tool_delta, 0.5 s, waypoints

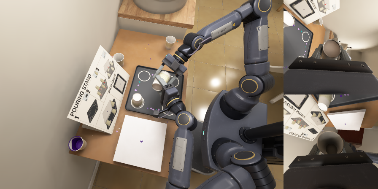R 102 568 331, -60 56 -57, 79 31 -53, 64. L 85 556 315, -41 24 88, -3 -97 26, 54. Base. Camera 838, 2 91 41, 100 -2 0

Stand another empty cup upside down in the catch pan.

R500501500500500500528 L501500500500500500497 B500500500
